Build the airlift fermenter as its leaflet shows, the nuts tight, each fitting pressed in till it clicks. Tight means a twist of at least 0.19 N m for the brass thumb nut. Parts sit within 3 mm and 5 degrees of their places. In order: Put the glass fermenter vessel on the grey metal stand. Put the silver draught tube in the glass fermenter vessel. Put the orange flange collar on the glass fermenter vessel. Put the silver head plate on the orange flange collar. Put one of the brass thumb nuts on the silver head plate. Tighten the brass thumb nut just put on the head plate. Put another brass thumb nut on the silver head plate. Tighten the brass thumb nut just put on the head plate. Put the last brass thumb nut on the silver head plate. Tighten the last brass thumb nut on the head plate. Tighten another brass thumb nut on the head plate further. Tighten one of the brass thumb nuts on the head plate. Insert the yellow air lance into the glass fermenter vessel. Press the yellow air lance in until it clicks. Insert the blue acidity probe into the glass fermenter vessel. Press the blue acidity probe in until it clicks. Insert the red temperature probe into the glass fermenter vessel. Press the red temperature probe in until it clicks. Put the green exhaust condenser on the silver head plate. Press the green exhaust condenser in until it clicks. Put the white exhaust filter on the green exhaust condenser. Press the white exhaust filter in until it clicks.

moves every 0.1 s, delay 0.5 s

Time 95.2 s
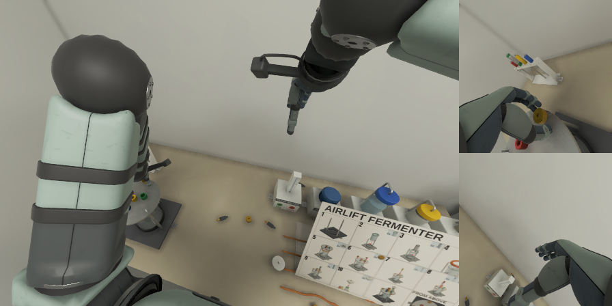C547 R533552325500600499528501596080t513490603i518589604m503590605r489590602e562507247 L421630337500600500575500434034t512484604i520437605m505437605r492466555e464521297

hold
hold
hold
hold
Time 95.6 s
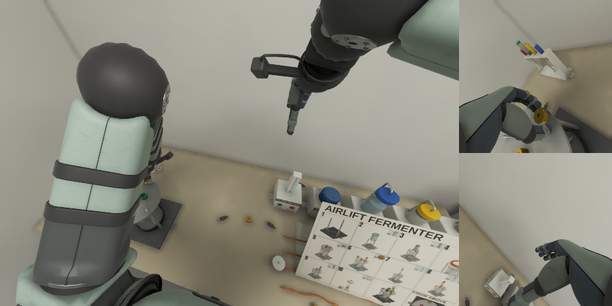C547 R533552325500600499528501596080t513490603i518589604m503590605r489590602e563507247 L421630337500600500585500448034t512484604i520437605m505437605r492466555e469522297

L500499499t500498500i500502500m500502500
L499499499t500495500i500505500m500505500
Lm500505500
L500499499500502500500t500496500i500505500m500505500
L501499499500513500500t500499500i500501500m500501500
L500499498500526500500t501493498i500502499m500502498r500500499
L499500498500536500500t501486496i499505498m500505497r500500497
L499500498500542500500t502482494i499508498m499507497e453491498
L500500499500544500500t501485495e456497501
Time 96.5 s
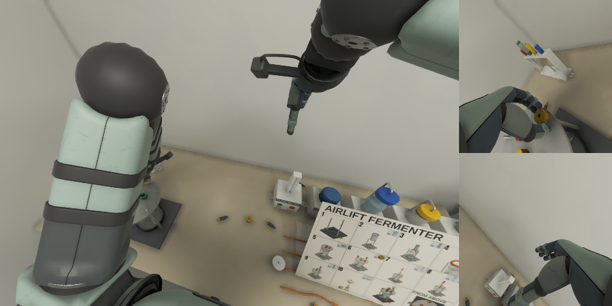C547 R533552325500600499528501596080t513490603i518589604m503590605r489590602e563508247 L420630337500600500585500447025t512480604i520442605m505442605r492466555e468522297

L500500499500544500500t501484495i499508498m500507498r500500498e461504506
L500499500500546500500i499509498r500500498e458508506
L500499499500550500500t500484495r500500498
L500499499500554500500i499509498m500507498r500500498
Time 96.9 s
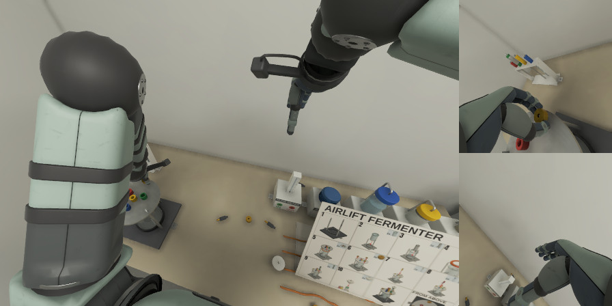C547 R533552325500600499528501596080t513490603i518589604m503590605r489590602e562508247 L420630337500600500564500423020t513477604i520444605m505444604r492466554e459519296

L501500499500556499500e459516502
L501500498500556500500r500499498
L501500498500556500500e476520508
L501500498500556500500t499486496i499508498m500506498r500499498
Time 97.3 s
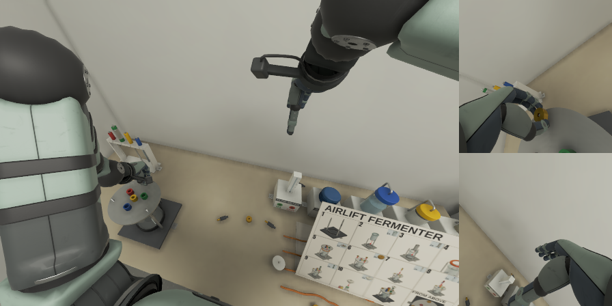C547 R533552325500600499528501596080t513490603i518589604m503590605r489590602e563508247 L421630337500600499507499400018t514476603i519444605m505445604r492466551e442520298

L501500498500556500500t499487497i500507498m500505499
L501500498500555501500t499489497i500506498m500504499r500499499
L501500498500555501500t500491498i500505499m500504499
L501500498499555501500t500492498i499503499m500503499e501525518
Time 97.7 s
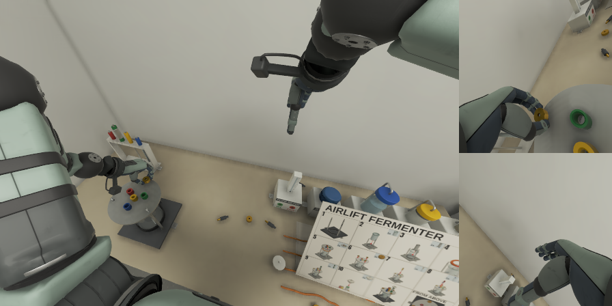C547 R533551325500600499528501596080t513490603i518589604m503590605r489590602e563508247 L421630337501600500435500424018t514476604i519445605m505446604r492466549e425525298

L501500498499555501500t500493498
L500500498499555500500t500494498m500502499e514517515
L500500498500555500500
L501500498500555500500t501489498i500505499m500505499e542508518
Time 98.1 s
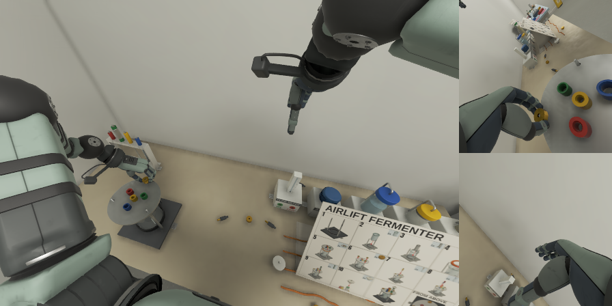C547 R533551325500600499528501596080t513490603i518589604m503590605r489590602e563508247 L421630337500600500400500494018t512476604i520445605m505445605r492464547e420534303

L501500498500555501500t502483495i499508498m500508497e561505517
L501500498500554501500t503482495
L501499499500546501500i499508498e574516509
L501499499500536500500t502487497i500506499m500505499
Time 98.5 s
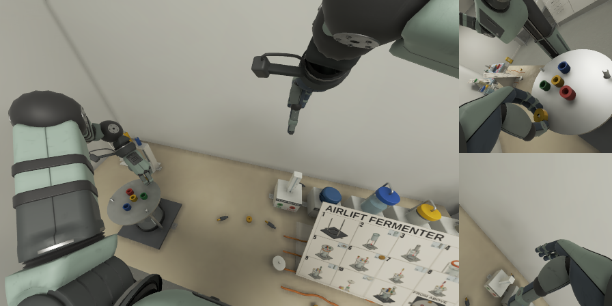C547 R533551325500600499528501596080t513490603i518589604m503590605r489590602e563507247 L420630337500600500426500567019t512477604i520445605m505445605r492464547e423542310

L500499498500521500500t500496499i500502499m500502500
Lt499501500i499500500m500500499
Lm500499500
L500500499t499500500i500499500
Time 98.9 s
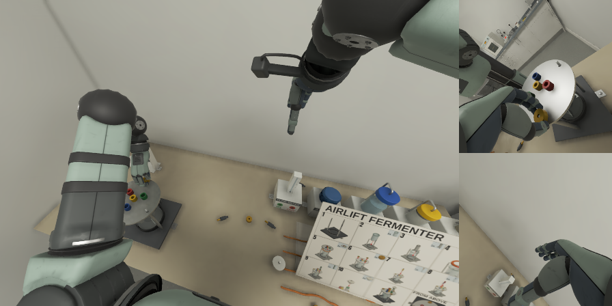C547 R533551325500600499528501596080t513490603i518589604m503590605r489590602e563507246 L420630337499600500504500600018t512476604i519446605m505446604r492464547e454547317

L500500499500500500500t499500500m500499500
Lt499503500i500497500m500497500
Lt500505500i500495500m500494500r500501502
Li500495500m500494500r500502505
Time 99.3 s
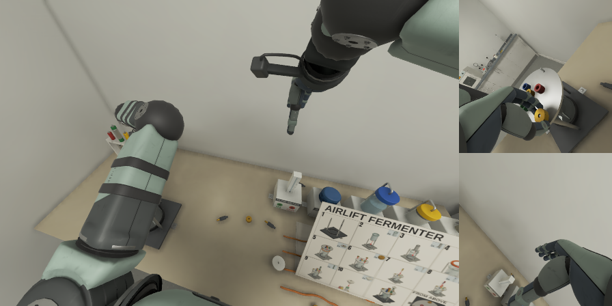C547 R533551325500600499528501596080t513490603i518589604m503590605r489590602e562507247 L420630337499600500529500596020t513478604i520445605m505445605r492464547e464551317

Lt501503500r500502505
Lt501501500r500501505
Li500499500m500500501r500500504
L501499498500498500500
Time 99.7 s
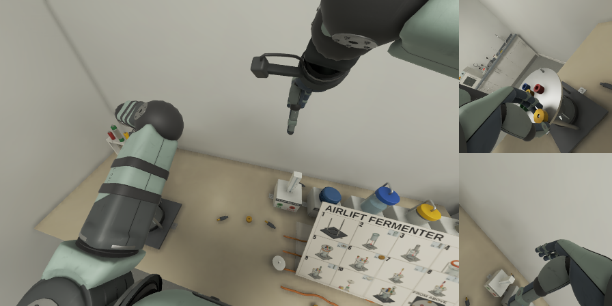C547 R533551325500600499528501596080t513490603i518589604m503590605r489590602e563507247 L420630337499600500529500596023t512479605i520443605m505443605r492464547e464551317

L501499498500487500500
L500499498500473500500
L499500498501459500500
L499500498501450500500
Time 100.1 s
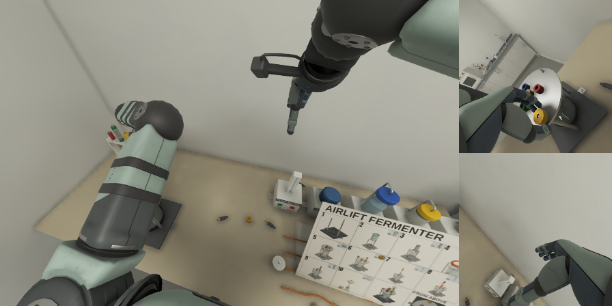C547 R533551325500600499528501596080t513490603i518589604m503590605r489590602e563507247 L420630337499600500529500596033t512483605i520438605m505437605r492466553e464551317

L500499498501446499500
L501498498500445499500
L502499498500445500500
L502499498500445500500
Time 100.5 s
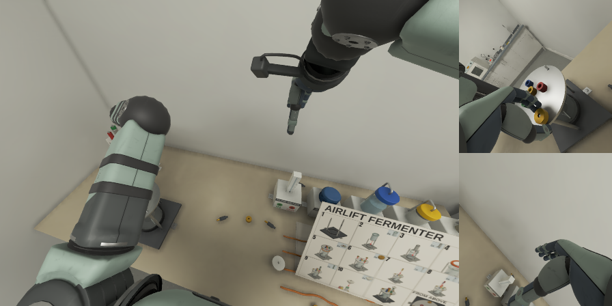C547 R533551325500600499528501596080t513490603i518589604m503590605r489590602e562507247 L420630337499600499510501599033t512484605i520438605m505438606r492466555e453547317

L502499498500445500500e473482473
L501499498500445500500
L500499498500445500500
L500499498500445500500
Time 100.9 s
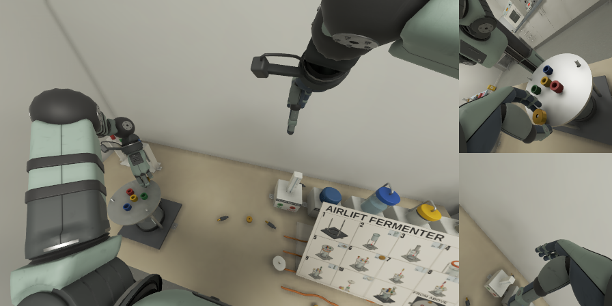C547 R533551325500600499528501596080t513490603i518589604m503590605r489590602e563507247 L421630337500600500440500580033t512484605i520438605m505438606r492466555e426541310

L501499499501446500500
L501499500501446501500
L501499500500445501500e518481491
L500499500500445500500e532482503
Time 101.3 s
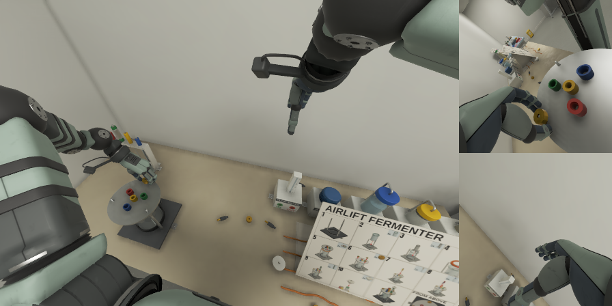C547 R533552325500600499528501596080t513490603i518589604m503590605r489590602e563508247 L421630337500600499401500512033t512484605i520438605m505438606r492466555e414534299

L500499500501445500500e543485511
L501499500501446501500
L501498500501451500500
L501498500501456500500
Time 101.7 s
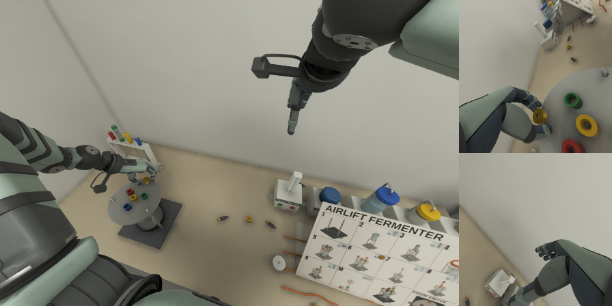C547 R533552325500600499528501596080t513490603i518589604m503590605r489590602e563508247 L421630337501600499421500438033t512484605i520438605m505438606r492466555e413525290

L500498500501458500500
L500499500501459500500
L501499499501459500500e558511506
L501499499500460500500e537508502
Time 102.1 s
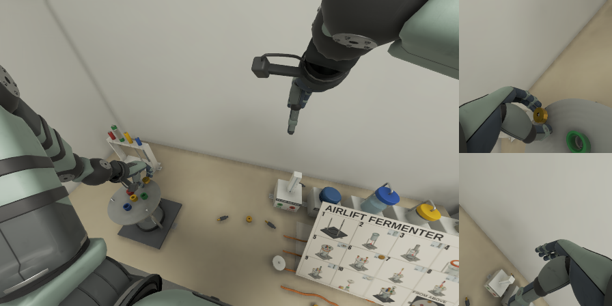C547 R533551325500600499528501596080t513490603i518589604m503590605r489590602e563508247 L421630337500600499489499401033t512484605i520438605m505438606r492466555e429518292

L500498499501463500500
L499499499501474500500
L499499499501487500500
hold
